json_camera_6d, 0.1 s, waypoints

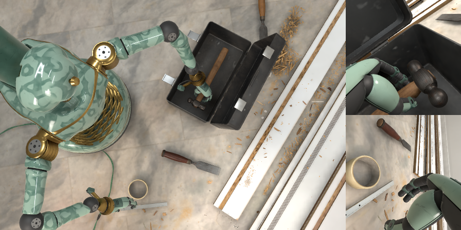R -192 372 1463, 6 52 85, 95 -30 12, 44, tips 13 11 104, 20 68 106, 5 67 105. L 119 -78 1589, -20 29 94, -88 -48 -4, 17, tips 13 -24 104, 19 -53 105, 7 -54 105. Camera 1644, -1 -13 -99
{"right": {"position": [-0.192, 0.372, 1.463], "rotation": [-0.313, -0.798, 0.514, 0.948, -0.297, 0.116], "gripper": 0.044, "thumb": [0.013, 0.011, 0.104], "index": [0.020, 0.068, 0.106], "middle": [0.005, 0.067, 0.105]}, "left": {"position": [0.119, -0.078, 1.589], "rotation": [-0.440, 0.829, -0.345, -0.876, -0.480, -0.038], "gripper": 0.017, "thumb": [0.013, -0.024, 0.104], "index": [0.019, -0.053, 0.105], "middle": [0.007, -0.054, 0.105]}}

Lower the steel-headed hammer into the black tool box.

{"right": {"position": [-0.192, 0.372, 1.463], "rotation": [-0.314, -0.796, 0.517, 0.948, -0.297, 0.118], "gripper": 0.045, "thumb": [0.013, 0.010, 0.104], "index": [0.020, 0.068, 0.106], "middle": [0.005, 0.068, 0.105]}, "left": {"position": [0.119, -0.074, 1.631], "rotation": [-0.438, 0.830, -0.346, -0.877, -0.480, -0.040], "gripper": 0.002, "thumb": [0.016, -0.051, 0.093], "index": [0.017, -0.039, 0.100], "middle": [0.005, -0.040, 0.099]}}
